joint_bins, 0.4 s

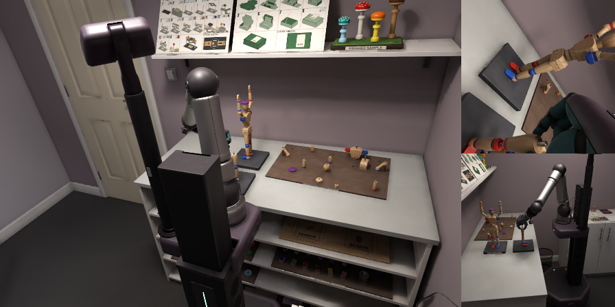R joints -39 15 5 113 -55 59 79, 425 164 184, -7 -40 -91, 98 -18 1, 10, tips 15 30 124, 15 64 125, 7 45 62, -10 42 56, -22 42 51. Torso joints 644. Base. Camera -644 -398 859, 77 39 -50, 39 -91 -10

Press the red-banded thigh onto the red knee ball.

127 130 127 132 123 124 135 0 128 128 128 128 128 128 128 128 128 128 128 128 128 128 128 128 128 128 128
